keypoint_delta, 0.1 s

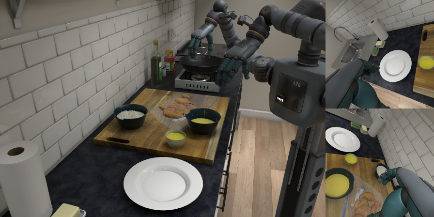R 172 320 1233, 0 100 0, -84 0 -54, 78, tips 15 -1 124, 23 91 125, 6 94 125, -10 40 66, -21 39 60. L 230 308 872, 0 100 0, 89 0 46, 96, tips 15 12 123, 21 -106 124, 4 -106 125, -13 -107 122, -28 -104 102. Camera 655, 0 43 90, 100 1 0

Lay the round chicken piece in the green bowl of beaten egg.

R498526507491499504511499497t500504500i500499500m500497500r500500500l501500500 L510500479501501500501501500
